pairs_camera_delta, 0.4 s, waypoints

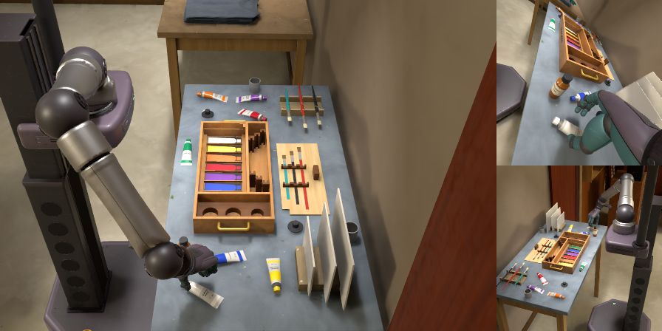R -130 270 1264, -2 73 68, 49 -58 65, 44, tips 15 18 124, 24 76 125, 6 77 125, -10 40 66, -21 39 60. Base. Camera 1108, 2 -74 -67

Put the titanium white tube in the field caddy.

position x=-1 y=+11 z=+7 rotation rx=-0.4 ry=-0.8 rz=-0.6 grip=+3 thumb thumb_x=+0 thumb_y=-2 thumb_z=+0 index index_x=+0 index_y=+2 index_z=+0 middle middle_x=+0 middle_y=+1 middle_z=+0 ring ring_x=+0 ring_y=+0 ring_z=-1 little little_x=+0 little_y=+0 little_z=-1 | base forward=+0 left=+0 turn_left=+0.0
